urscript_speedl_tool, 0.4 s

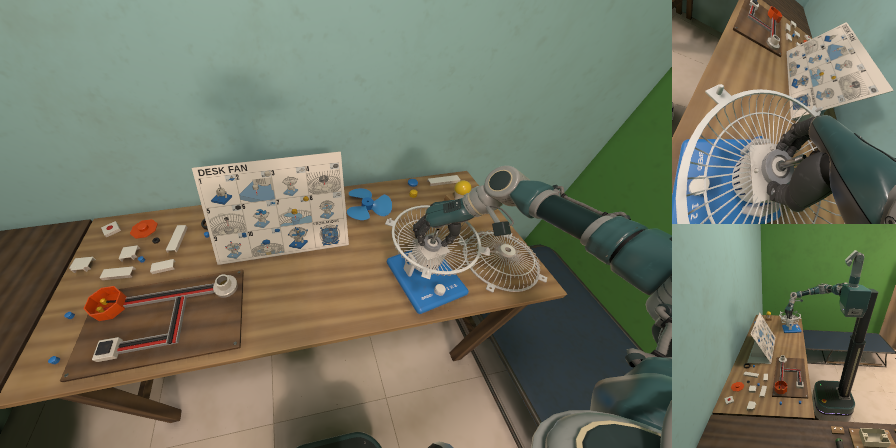R 256 573 438, 1 100 -1, -98 1 22, 40, tips 14 19 124, 24 73 125, 6 74 125, -10 40 59, -21 40 54. Base. Camera 727, 0 75 66, 100 0 0

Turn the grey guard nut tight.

speedl(in_tool([0.002, 0.000, -0.001, -0.01, 0.00, 1.38]), a=5)
rq_move(188)
set_thumb([-0.001, -0.013, 0.004])
set_index([0.000, 0.006, 0.001])
set_middle([0.000, 0.004, 0.001])
set_ring([-0.001, 0.003, -0.006])
set_little([-0.001, 0.002, -0.003])
set_base([0.000, 0.000, 0.000])
